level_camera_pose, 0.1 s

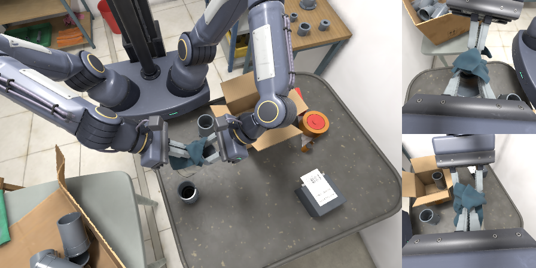R -64 522 178, 72 70 -1, 10 -11 -99, 3. L -17 539 179, -68 71 -15, -16 6 99, 38. Base. Camera 867, -5 91 40, 100 5 0
R484631295572570499510489401003 L496635295432571485484506599038 B500500500

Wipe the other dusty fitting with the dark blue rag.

R484631294571570504514492401000 L495634295431570485521540589052
